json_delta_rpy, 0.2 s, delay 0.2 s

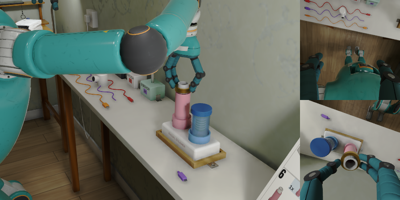R 489 -370 183, 1 0 -100, -21 98 -1, 42, tips 0 -30 145, 12 29 146, -12 29 147. L 290 91 368, 1 0 -100, 0 -100 0, 126, tips 0 75 145, 12 -74 147, -12 -74 147. Camera -170 -1062 572, 56 72 -42, 79 -61 1

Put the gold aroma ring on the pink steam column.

{"right": {"grip": 0.36, "thumb": {"thumb_x": 0.0, "thumb_y": -14.5, "thumb_z": 3.0}, "index": {"index_x": 0.0, "index_y": 11.7, "index_z": 2.0}, "middle": {"middle_x": 0.0, "middle_y": 11.7, "middle_z": 2.0}}}
